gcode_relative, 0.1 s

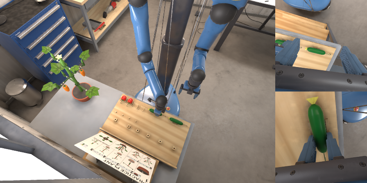R 397 64 30, -1 0 -100, -99 10 1, 27. L 275 216 224, 0 0 -100, 0 100 0, 94. Base. Camera 859 90 1158, -45 -19 -87, -36 93 -2

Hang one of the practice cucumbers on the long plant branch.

T1 G91 G1 X0.1 Y0.0 Z4.7 A0.0 B0.0 C0.0 S0.0
